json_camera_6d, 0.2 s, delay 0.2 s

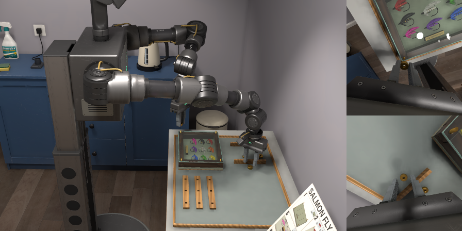R 332 197 1696, -2 88 48, -81 -30 51, 34. L 35 33 1860, -2 87 48, -57 39 -72, 21. Base. Camera 1850, 1 -88 -48
{"right": {"position": [0.332, 0.197, 1.696], "rotation": [-0.591, 0.381, -0.711, -0.806, -0.296, 0.512], "gripper": 0.034}, "left": {"position": [0.035, 0.033, 1.860], "rotation": [0.820, 0.289, -0.494, -0.572, 0.390, -0.722], "gripper": 0.021}, "base": [0.000, 0.000, 0.000]}

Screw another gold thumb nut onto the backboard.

{"right": {"position": [0.332, 0.196, 1.698], "rotation": [-0.507, 0.409, -0.758, -0.862, -0.257, 0.438], "gripper": 0.034}, "left": {"position": [0.035, 0.033, 1.860], "rotation": [0.820, 0.289, -0.494, -0.572, 0.390, -0.722], "gripper": 0.000}, "base": [0.000, 0.000, 0.000]}
